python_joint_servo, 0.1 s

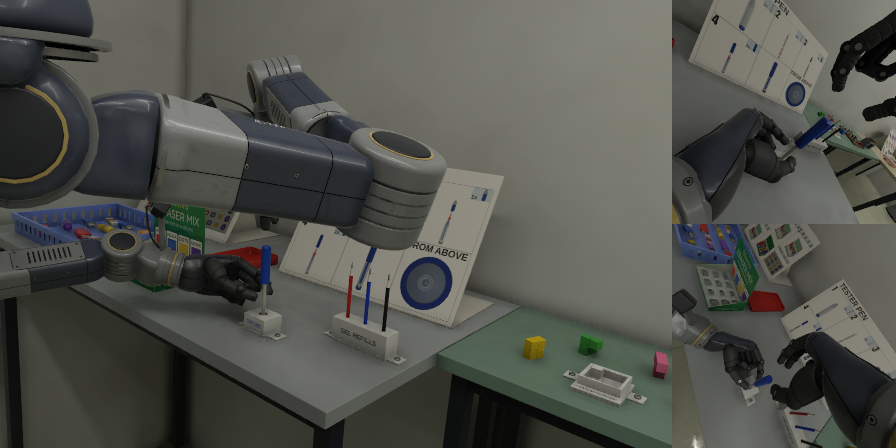R joints 24 83 -73 90 69 -73 24, 529 5 1051, -1 0 -100, 76 65 0, 33, tips 15 23 124, 23 71 125, 6 72 125, -10 40 66, -21 39 60. L joints 60 16 -74 91 76 -34 18, 528 16 924, 12 -96 -26, -99 -12 0, 10, tips 15 -29 124, 16 -65 125, 6 -43 74, -10 -40 66, -21 -39 59. Torso joints 589. Base. Camera -84 -656 1248, 75 63 -22, 66 -75 8
right.servo_j([0.416, 1.457, -1.273, 1.575, 1.199, -1.273, 0.416])
right.gripper.move(0.033)
right.move_thumb(0.015, 0.023, 0.124)
right.move_index(0.023, 0.071, 0.125)
right.move_middle(0.006, 0.072, 0.125)
right.move_ring(-0.010, 0.040, 0.066)
right.move_little(-0.021, 0.039, 0.060)
left.servo_j([1.043, 0.279, -1.293, 1.581, 1.322, -0.596, 0.322])
left.gripper.move(0.010)
left.move_thumb(0.015, -0.029, 0.124)
left.move_index(0.016, -0.065, 0.125)
left.move_middle(0.006, -0.043, 0.074)
left.move_ring(-0.010, -0.040, 0.066)
left.move_little(-0.021, -0.039, 0.059)
torso.move(0.589)
base.move(0.000, 0.000, 0.000)

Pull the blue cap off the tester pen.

right.gripper.move(0.034)
right.move_thumb(0.015, 0.022, 0.124)
left.servo_j([0.994, 0.282, -1.288, 1.565, 1.307, -0.552, 0.337])
left.gripper.move(0.015)
left.move_thumb(0.015, -0.025, 0.124)
left.move_index(0.015, -0.068, 0.126)
left.move_middle(0.006, -0.043, 0.075)
left.move_ring(-0.010, -0.040, 0.067)
left.move_little(-0.021, -0.040, 0.059)
